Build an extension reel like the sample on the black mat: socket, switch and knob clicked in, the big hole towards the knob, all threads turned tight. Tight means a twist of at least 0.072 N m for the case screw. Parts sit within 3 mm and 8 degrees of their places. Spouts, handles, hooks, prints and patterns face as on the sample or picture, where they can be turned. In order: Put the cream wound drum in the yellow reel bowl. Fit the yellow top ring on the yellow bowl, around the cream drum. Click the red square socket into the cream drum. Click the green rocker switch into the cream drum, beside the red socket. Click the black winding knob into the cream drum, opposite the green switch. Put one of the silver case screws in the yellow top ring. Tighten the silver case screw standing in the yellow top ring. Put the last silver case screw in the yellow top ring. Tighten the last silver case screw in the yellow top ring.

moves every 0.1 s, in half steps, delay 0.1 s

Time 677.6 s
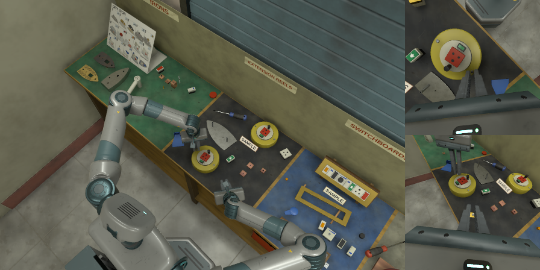C561 R502885390488571570599501516012e572806293 L466905445500600500410500456012e388806455

L492498493500354500500
L495498491500356500500
L495498490500358500500e498510499
L497498490499358502500e504506500
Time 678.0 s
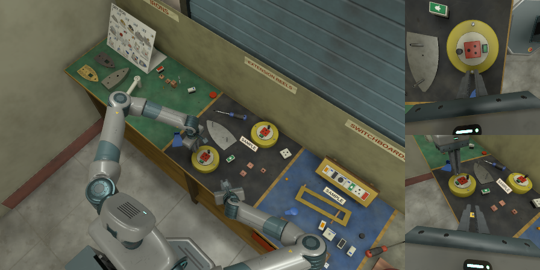C561 R502885390488571570599501516012e572806293 L465905444500600500471500404012e386808454

L499498491499358502500
L502498490500358500500
L502498490500358500500
L501498492500370500500
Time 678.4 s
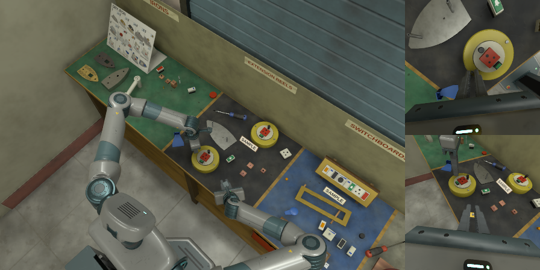C561 R502885390488571570599501516012e572806293 L466905442500600499550499413012e386810454

L502496494500410500500e507508498
hold
hold
L499498497
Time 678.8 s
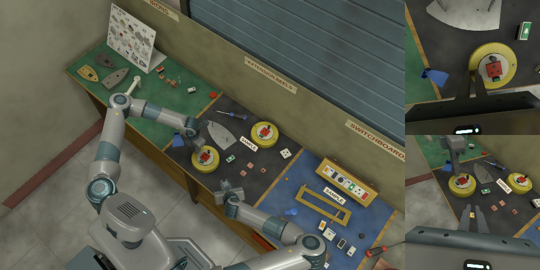C561 R502885390488571570599501516012e572806293 L466905442500600499573499431012e386811454

hold
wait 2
L499498497500500500488
hold
hold
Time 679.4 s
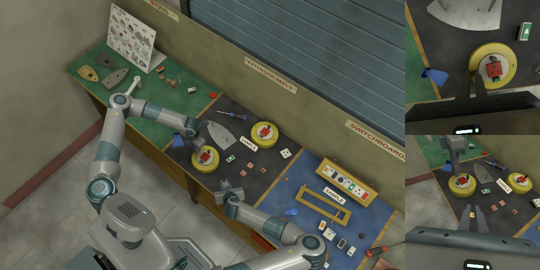C561 R502885390488571570599501516012e572806293 L466905442500600499573499431007e386811454

hold
L499498497500514500500
L498498499500554500500
L497498503500596500500
L497498503500628500500e508490501
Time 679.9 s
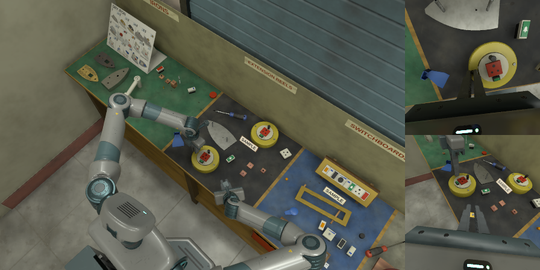C561 R502885390488571570599501516012e572806293 L466905442500600499561499421007e385810454

L498498506500638500500
L500498506501642498500
L502498505501642498500e508486501
L502498505501642498500
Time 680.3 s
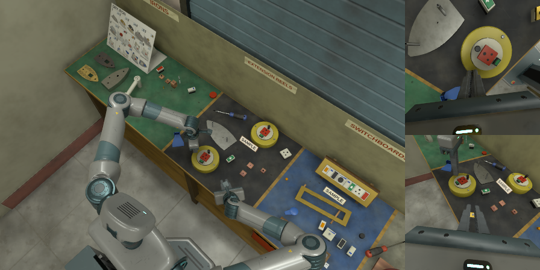C561 R502885390488571570599501516012e572806293 L465905443500600499488499401007e386809454

L505498504501642498500
L506498502503644499500
L506498502503646499500e517488500
L506498500501648498500
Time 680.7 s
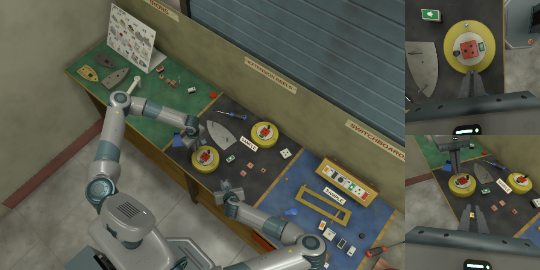C561 R502885390488571570599501516012e572806293 L466905444500600499419500441007e387807455

L507498498500648500500
L508498497500650500500
L509498495500650500500
L507498494500638500500e515494500
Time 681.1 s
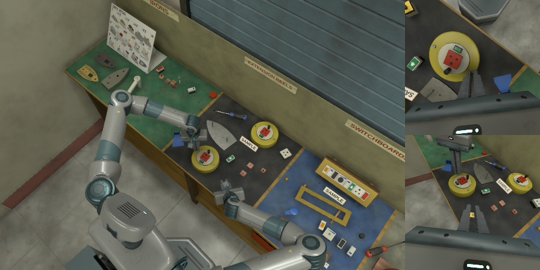C561 R502885390488571570599501516012e572806293 L468905445500600499405500532007e389805455

L504498495500596500500e511492500
L501498496500552500510
L501498498500518500505
L501498498500494500500
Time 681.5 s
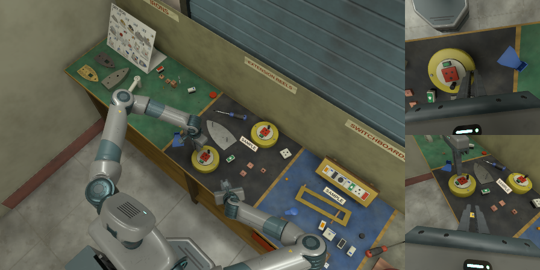C561 R502885390488571570599501516012e572806293 L468905444500600499427500568015e390804455

L498498499500448500500
L494498500500402500500
L491498501500368500500
L489498500500354500500e494508500
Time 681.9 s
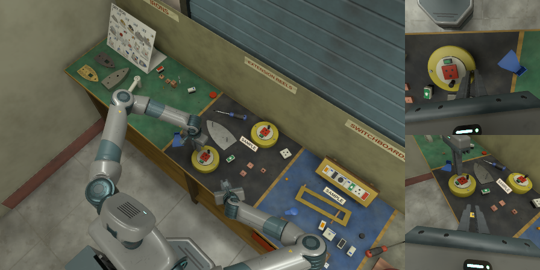C561 R502885390488571570599501516012e572806293 L468905445500600499409500542012e389805455

L492496499502352501500e494508500
L493496497502350501500e494508500
L491498494500352500500e494510500
L492500493500354500500e494510500
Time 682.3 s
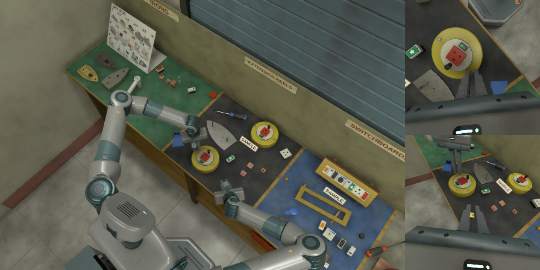C561 R502885390488571570599501516012e572806293 L466905445500600500408500460012e387807455

L495498491500356500500e498512499
L497496490500358500500e498510499
L497498490500358500500e498510499
L497498490500358500500e498510499
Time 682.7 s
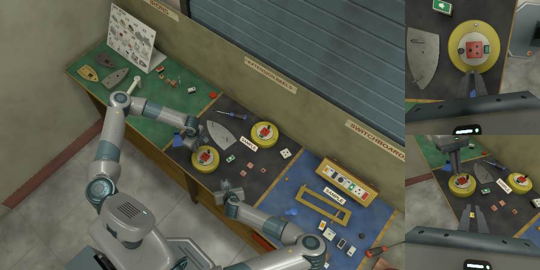C561 R502885390488571570599501516012e572806293 L466905444500600500467500405012e386808454

L499498491500358500500e503512499
L502498490500358500500
L504498491500364500500
L503498493500402500500
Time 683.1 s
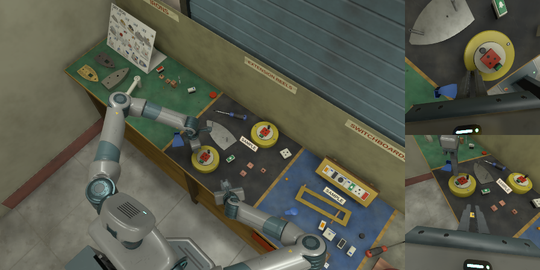C561 R502885390488571570599501516012e572806293 L466905442500600500546499411012e386810454

hold
hold
L499498497500496500500
hold
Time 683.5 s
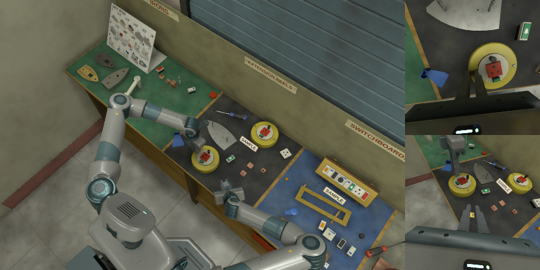C561 R502885390488571570599501516012e572806293 L466905442500600500573499431012e386811454

hold
L499498497500500500488
hold
hold
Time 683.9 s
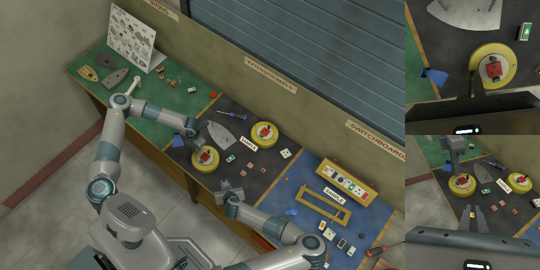C561 R502885390488571570599501516012e572806293 L466905442500600499573499431007e386811454

hold
L498498499500524500500
L497498501500568500500e506494500
L497498503500610500500
L496498505500632500500
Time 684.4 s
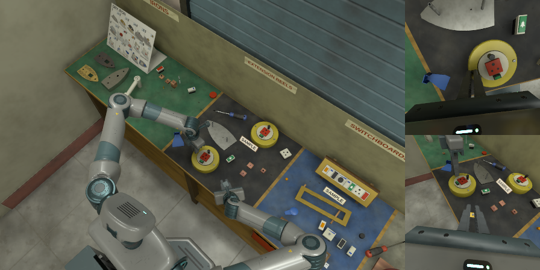C561 R502885390488571570599501516012e572806293 L466905442500600499541499409007e386810454

L498498506500640500500e508488501
L500498506501642498500
L500498504501642498500
L502498505501642498500e513486501
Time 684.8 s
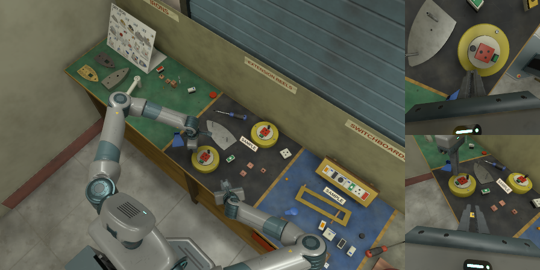C561 R502885390488571570599501516012e572806293 L466905444500600499462499407007e386808454

L505498504500642500500
L505498504502644501500
L506498502503646499500
L506498500501648498500
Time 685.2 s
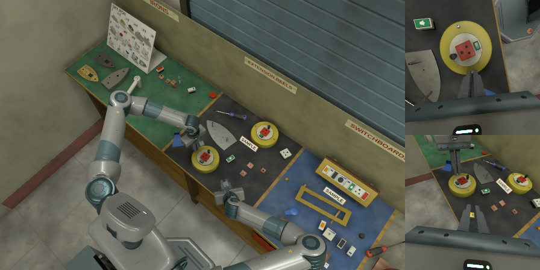C561 R502885390488571570599501516012e572806293 L466905445500600500406500465007e388806455

L507498498501650498500e515494500
L508498497500650500500
L508498497500650500500
L506498496500628500500
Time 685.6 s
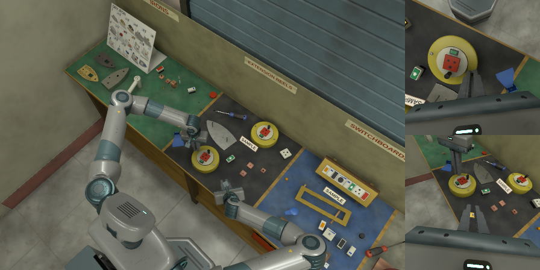C561 R502885390488571570599501516012e572806293 L468905444500600499412500548007e389805455

L504496495500582500500e511494500
L501496496501538498510
L501496498501512498505
L499498497
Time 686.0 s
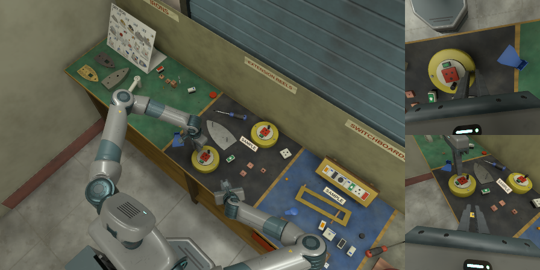C561 R502885390488571570599501516012e572806293 L468905444500600500427501569012e390804455

hold
L499498497500480500500
L496498499500438500500
L496498500499396502500
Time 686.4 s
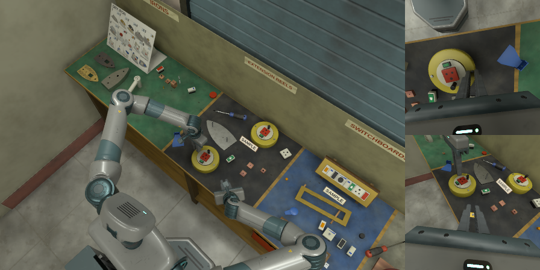C561 R502885390488571570599501516012e572806293 L468905444500600500421501561012e390805455

L491498501499370502500e500504500
L491498501500362500500
L492496499500362500500
L491498496500362500500
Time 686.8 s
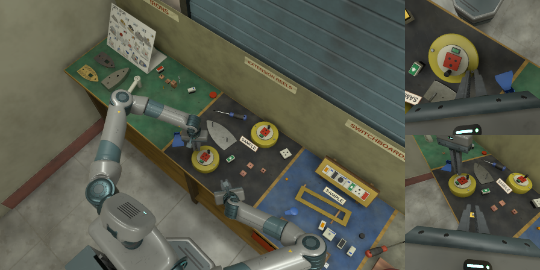C561 R502885390488571570599501516012e572806293 L467905445500600500401500490012e388805455

L491498494500360500500
L494498493500360500500e498508499
L495498491500360500500
L497498492500360500500
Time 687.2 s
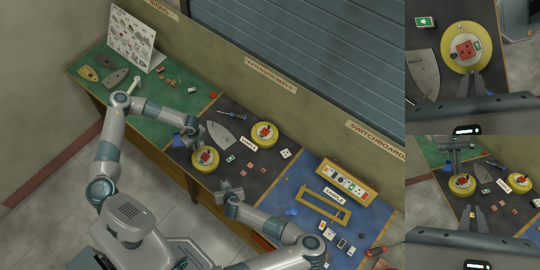C561 R502885390488571570599501516012e572806293 L466905444500600500438500422012e387807455

L497498490499360502500
L497498490499360502500
L499498491500360500500e503510499
L499498491500360500500e503510499
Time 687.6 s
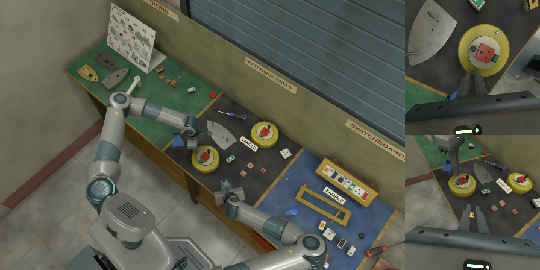C561 R502885390488571570599501516012e572806293 L466905443500600499523499403012e386809454

L501496492502360501500e504506500
L503498493500382500500
L502498494500424500500
L501498496500464500500
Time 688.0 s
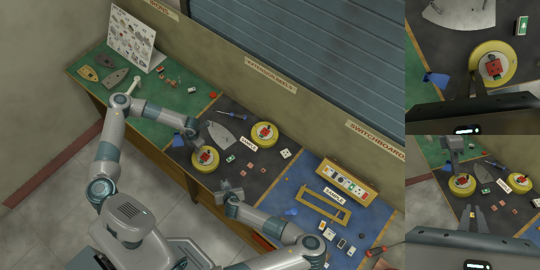C561 R502885390488571570599501516012e572806293 L466905442500600499575499434012e386810454

hold
hold
hold
L499498497500500500488
hold
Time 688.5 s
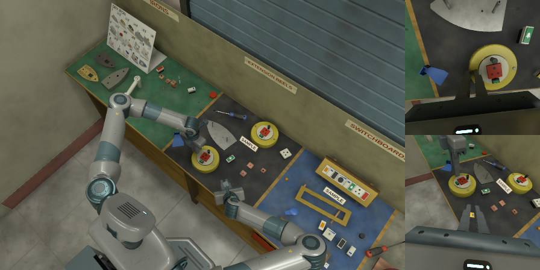C561 R502885390488571570599501516012e572806293 L466905442500600499576499436007e386811454

L499498497
hold
L499498497500506500500
L498498499500542500500
L497500501500588500500
